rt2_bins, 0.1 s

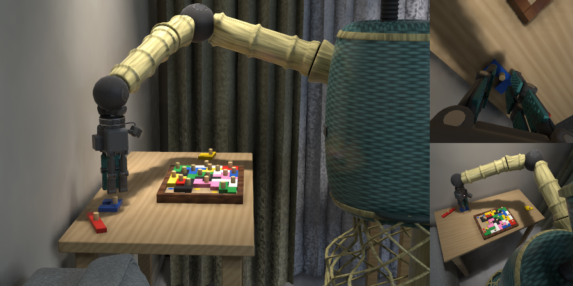R 740 140 63, 0 0 -100, -51 86 0, 28. Camera 407 1597 502, 5 -97 -22, -100 -5 0

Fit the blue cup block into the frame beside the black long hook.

0 128 129 123 128 128 128 203
